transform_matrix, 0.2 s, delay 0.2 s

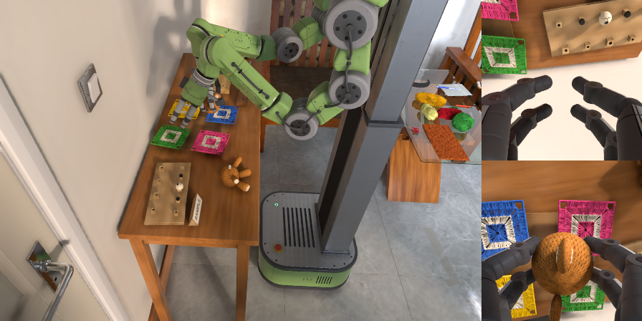R 444 -32 929, -10 12 -99, 14 98 11, 42, tips 20 -28 145, 18 30 145, -18 31 145, -18 -30 145. L 520 143 992, 49 10 -87, 5 99 14, 21, tips 18 18 146, 18 -18 147, -18 -19 146, -18 19 147. Base. Camera 301 984 1643, 2 -72 -70, -100 -5 2
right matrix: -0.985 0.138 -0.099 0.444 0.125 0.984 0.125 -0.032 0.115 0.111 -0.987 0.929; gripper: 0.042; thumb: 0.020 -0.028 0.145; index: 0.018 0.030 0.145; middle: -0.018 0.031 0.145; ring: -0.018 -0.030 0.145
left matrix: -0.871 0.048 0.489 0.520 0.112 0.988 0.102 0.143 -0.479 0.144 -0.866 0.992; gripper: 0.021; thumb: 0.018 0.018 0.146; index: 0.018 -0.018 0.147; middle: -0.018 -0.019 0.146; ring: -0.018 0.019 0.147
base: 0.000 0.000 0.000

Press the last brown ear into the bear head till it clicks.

right matrix: -0.985 -0.158 -0.070 0.383 -0.161 0.986 0.033 0.001 0.063 0.044 -0.997 0.898; gripper: 0.028; thumb: 0.018 0.014 0.121; index: 0.018 -0.029 0.105; middle: -0.018 -0.029 0.105; ring: -0.018 0.028 0.106
left matrix: -0.934 -0.180 0.309 0.524 -0.153 0.982 0.109 0.210 -0.323 0.055 -0.945 0.962; gripper: 0.020; index: 0.018 -0.019 0.147; middle: -0.018 -0.018 0.147; ring: -0.018 0.018 0.147
